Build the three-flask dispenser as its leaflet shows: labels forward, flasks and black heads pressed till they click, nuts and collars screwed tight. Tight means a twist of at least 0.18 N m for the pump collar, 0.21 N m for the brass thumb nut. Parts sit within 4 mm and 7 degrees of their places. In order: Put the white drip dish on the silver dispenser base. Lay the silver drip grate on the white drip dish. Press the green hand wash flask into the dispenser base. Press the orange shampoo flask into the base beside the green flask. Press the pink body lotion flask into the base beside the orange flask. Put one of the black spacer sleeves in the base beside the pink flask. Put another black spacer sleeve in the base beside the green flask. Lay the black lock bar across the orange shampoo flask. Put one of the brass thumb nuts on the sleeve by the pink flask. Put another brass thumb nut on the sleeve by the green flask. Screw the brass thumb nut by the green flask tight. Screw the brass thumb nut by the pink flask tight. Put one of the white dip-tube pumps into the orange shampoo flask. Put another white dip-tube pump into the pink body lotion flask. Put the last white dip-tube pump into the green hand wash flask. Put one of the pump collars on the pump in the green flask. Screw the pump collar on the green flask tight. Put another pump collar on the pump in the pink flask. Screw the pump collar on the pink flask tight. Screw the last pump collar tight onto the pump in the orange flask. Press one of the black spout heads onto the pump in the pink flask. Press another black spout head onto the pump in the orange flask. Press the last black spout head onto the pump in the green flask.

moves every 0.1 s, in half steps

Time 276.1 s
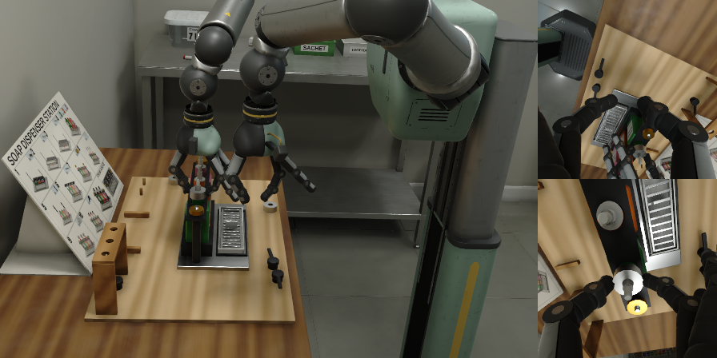C526 R469650541499600500598501479028t500477644i523583643m500523646r477585642e492548606 L501631499501600501407501462022t500520645i523398629m500481647r477397629e538533440

R502498500500608500500
R502498500500608500500e493528505
R502500500498608500500i500498501e498510502
R502498502498608500500e498506498
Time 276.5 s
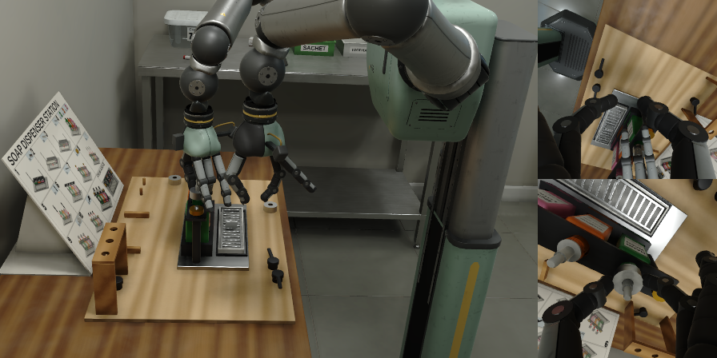C526 R469650541499600500552500415028t500477644i523580644m500522646r477584643e491553608 L501631499501600501407501462022t500520645i523398629m500481647r477397629e538533440

R500498502500608500500e501500496
R500500502500610500500e501504496
R500498502500608500500e500502498
R500498502498608500500e500500500
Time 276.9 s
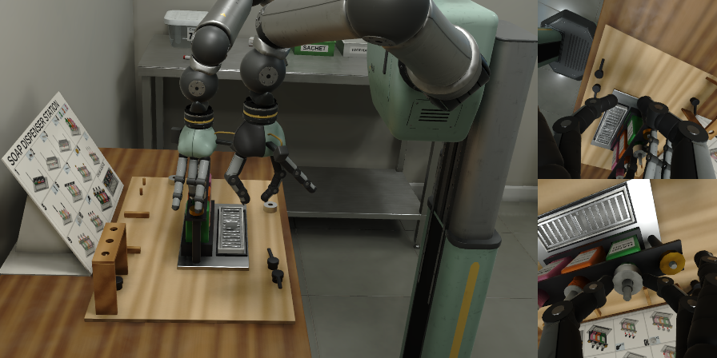C526 R469650541500600500473500404028t500477644i523579645m500522646r477584643e491553607 L501631499501600501407501462022t500520645i523398629m500481647r477397629e538533440

R500500502500608500500e498508498
R500498502500610500500
R500498502500602502500t500511496m500481493r500503498e500504500
R501498504500564502500t500504499m500494498r500501499
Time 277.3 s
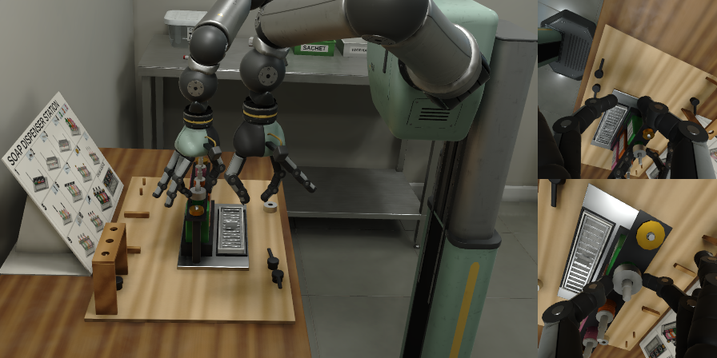C526 R469651541500600500413500451028t500476645i523579645m500522646r477584643e490555608 L501631499501600501407501462022t500520645i523398629m500481647r477397629e538533440

R501496504500516500500t500501500m500501500r500501500
R501496504500454500500t500500499m500501500e505482495
R502498502500406500500t500499500r500502499
R502498502500384500500m500501500
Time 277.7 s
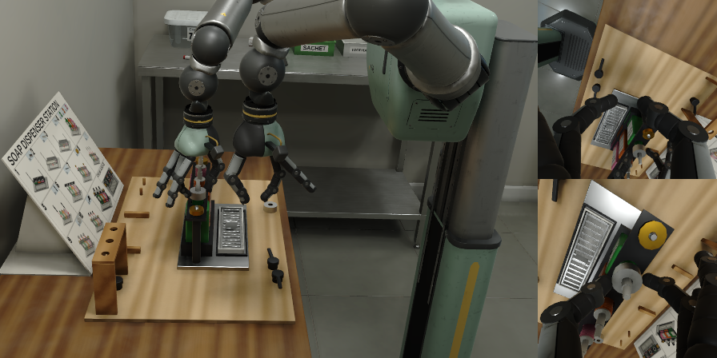C526 R469650541500600500427500431033t500474645i523579645m500524647r477584643e491551607 L501631499501600501407501462022t500520645i523398629m500481647r477397629e538533440

R502496502498378500500t500498500i500504498m500503500r500504498e510468485
R502496502500382500500t500496500m500505500
R504496503500380500500m500504500e515464482
R504498503500382500500t500498500i500510494m500502500r500507495
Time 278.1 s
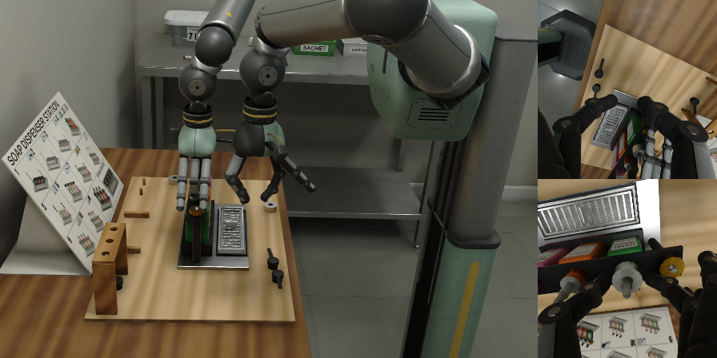C526 R469650541500600500508500400040t500471645i523582643m500528647r477586642e494544604 L501631499501600501407501462022t500520645i523398629m500481647r477397629e538533440

R502498502500380500500i500513492r500508494e519464480
R502498502498382500500i500513491r500513490
R502496502498380500500i500511491r500512491
R503498505500384502500i500508493r500509493e520472477
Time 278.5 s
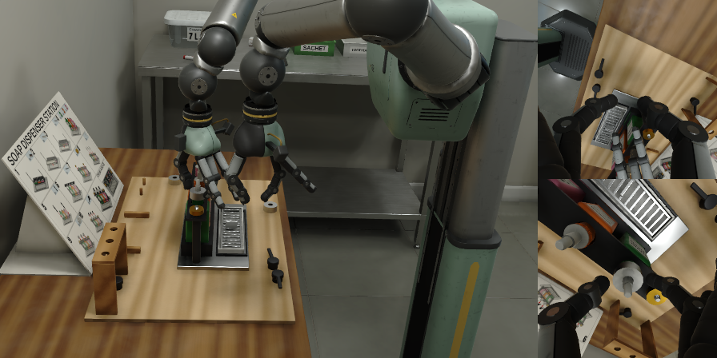C526 R469650541500600499583500445041t500470645i523596634m500529647r477594636e498536600 L501631499501600501407501462022t500520645i523398629m500481647r477397629e538533440

R503500505500386502500e515482480
R502500502500388500500i500503498r500505496e503500492
R502500502500386500500t500501500i500502499m500499500r500504496e501504494
R502500502500388500500t500504500m500495500r500503497e499506496
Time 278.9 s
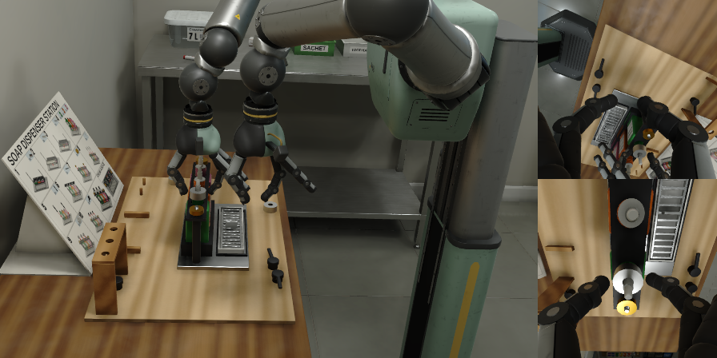C526 R469650541500600500596500527040t500470645i523603629m500529647r477601631e500534598 L501631499501600501407501462022t500520645i523398629m500481647r477397629e538533440

R504500503500388500500t500505500e496508497
R504500503500420500500t500505500m500495500e496508501
R502500502t500502500m500496499
R502500502500494500500t500508498i500498502m500487496r500501499
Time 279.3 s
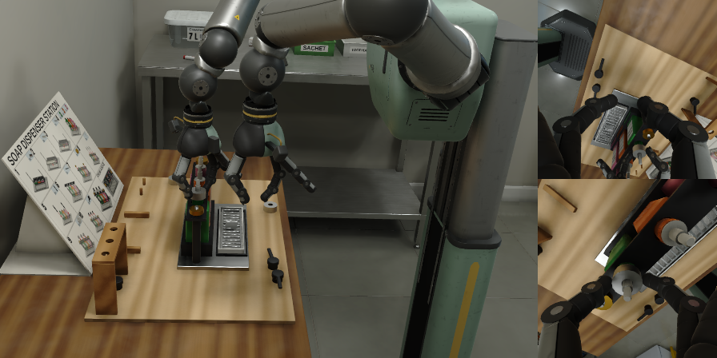C526 R469651541500600500567500574032t500474645i523603629m500524647r477599632e499535598 L501631499501600501407501462022t500520645i523398629m500481647r477397629e538533440

R502498502t500514495i500494505m500479492r500498502
Rt500516494i500492506m500477491r500495504
R502498500498536502500t500516494i500493505m500476491r500494505e479532519
R502498500500584502500i500494505r500494504e465560535
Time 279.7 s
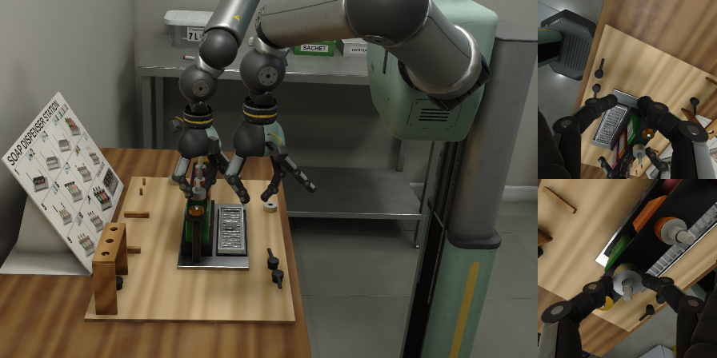C526 R469651541499600500574501568028t500476644i523595635m500522646r477595636e498537600 L501631499501600501407501462022t500520645i523398629m500481647r477397629e538533440

R502498502500612500500t500515495i500493504r500495503
R502498502500618500500i500493504r500497502
R502498502500620500500i500496503
R502498502500618500500e488534510
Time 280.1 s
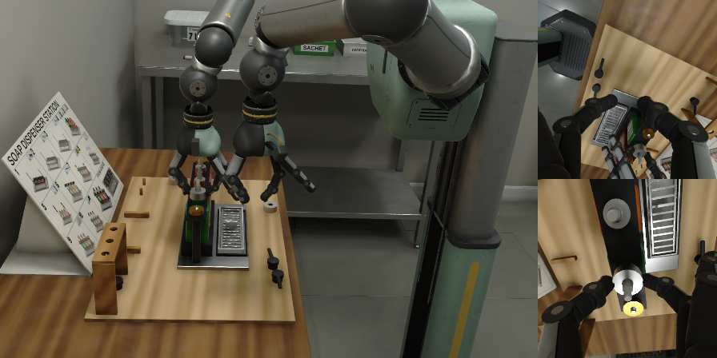C526 R469651541500600500599500488028t500476644i523585642m500522646r477586642e492548606 L501631499501600501407501462022t500520645i523398629m500481647r477397629e538533440

R502500502500616500500e493522505
R502500502500614500500
R502498502500616500500
R502500502500618500500e493532505
